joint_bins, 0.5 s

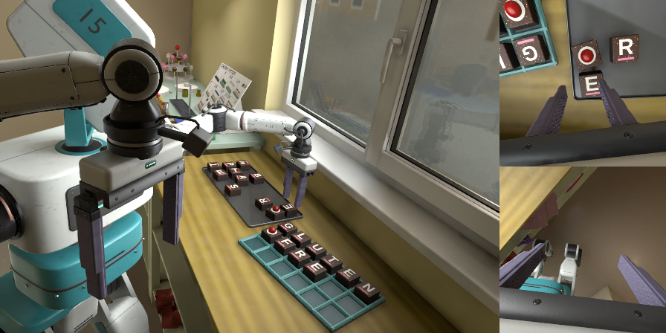R joints 155 28 -125 83 -37 102 -138, 401 -183 369, 0 0 -100, 0 -100 0, 128. L joints 80 96 -76 85 -89 95 -129, 327 625 74, 0 0 -100, -88 48 0, 56. Torso joints 276. Base. Camera 717 -503 726, -41 81 -42, 87 49 10

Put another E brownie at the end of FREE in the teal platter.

128 128 128 128 128 128 128 255 138 133 100 123 130 110 116 111 128 128 128 128
